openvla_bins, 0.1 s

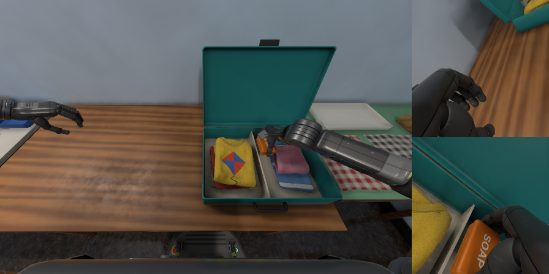R 262 32 607, 0 62 78, 1 -78 62, 88, tips 15 -5 125, 21 98 126, 4 98 126, -12 98 122, -27 97 106. L -505 -35 519, 17 51 84, -79 58 -19, 36, tips 15 -21 124, 21 -72 125, 4 -72 125, -13 -73 122, -28 -74 110. Base. Head 0 48. Camera 588, 0 -62 -78

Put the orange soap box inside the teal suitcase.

128 130 130 128 128 128 194 128 128 128 128 128 128 128 128 128 128 128 128 128 128 128 128 128 128 128 128 128 95 128 128 128 128 128 128 128 128 128 128 128 128 128 128 128 128 128 128 128 128
